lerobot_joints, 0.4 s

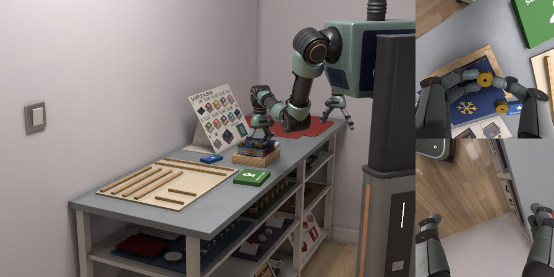R joints 45 2 50 -1 -94 -20, 639 -268 118, 0 -4 -100, 95 32 -1, 126, tips 0 -86 139, 12 85 140, -12 85 140. L joints 22 -6 82 -5 -103 -76, 533 196 89, 0 0 -100, -22 97 0, 17, tips 0 19 130, 12 -16 130, -12 -13 130. Torso joints 816. Base. Camera -1508 1193 741, 90 -33 -26, -35 -94 0
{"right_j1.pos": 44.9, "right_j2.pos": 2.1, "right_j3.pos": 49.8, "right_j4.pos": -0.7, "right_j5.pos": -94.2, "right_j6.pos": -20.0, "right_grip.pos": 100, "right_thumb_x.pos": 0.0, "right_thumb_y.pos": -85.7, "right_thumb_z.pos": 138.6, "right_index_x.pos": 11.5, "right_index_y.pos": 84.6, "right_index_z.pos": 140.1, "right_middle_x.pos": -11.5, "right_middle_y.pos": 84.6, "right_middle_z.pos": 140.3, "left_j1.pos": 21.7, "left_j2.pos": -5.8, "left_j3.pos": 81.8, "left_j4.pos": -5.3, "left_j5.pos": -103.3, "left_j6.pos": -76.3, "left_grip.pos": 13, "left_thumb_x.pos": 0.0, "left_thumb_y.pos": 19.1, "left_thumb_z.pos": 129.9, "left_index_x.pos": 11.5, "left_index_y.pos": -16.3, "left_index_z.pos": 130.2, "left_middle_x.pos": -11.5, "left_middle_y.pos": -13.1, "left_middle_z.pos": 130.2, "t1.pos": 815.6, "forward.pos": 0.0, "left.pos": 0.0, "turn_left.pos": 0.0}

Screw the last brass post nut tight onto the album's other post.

{"right_j1.pos": 44.9, "right_j2.pos": 2.1, "right_j3.pos": 49.7, "right_j4.pos": -0.8, "right_j5.pos": -94.2, "right_j6.pos": -20.0, "right_grip.pos": 100, "right_thumb_x.pos": 0.0, "right_thumb_y.pos": -86.2, "right_thumb_z.pos": 138.5, "right_index_x.pos": 11.5, "right_index_y.pos": 84.9, "right_index_z.pos": 140.4, "right_middle_x.pos": -11.5, "right_middle_y.pos": 84.9, "right_middle_z.pos": 140.5, "left_j1.pos": 21.5, "left_j2.pos": -5.9, "left_j3.pos": 82.0, "left_j4.pos": -5.3, "left_j5.pos": -103.1, "left_j6.pos": -124.1, "left_grip.pos": 1, "left_thumb_x.pos": 0.0, "left_thumb_y.pos": 13.4, "left_thumb_z.pos": 127.7, "left_index_x.pos": 11.5, "left_index_y.pos": -8.2, "left_index_z.pos": 126.1, "left_middle_x.pos": -11.5, "left_middle_y.pos": -9.1, "left_middle_z.pos": 128.1, "t1.pos": 815.6, "forward.pos": 0.0, "left.pos": -0.1, "turn_left.pos": 0.0}
